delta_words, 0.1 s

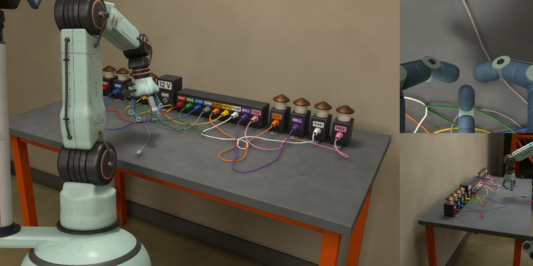R -155 512 1374, 19 97 -17, -43 24 87, 18, tips 0 -17 133, 15 8 133, -15 9 133. Base. Camera 582, 1 37 93, 100 -2 0

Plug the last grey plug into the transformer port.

R left 7 down 3 near 32 tipnear 4 cw 15 tipleft 2 open 1t500501500i500500500m499500499
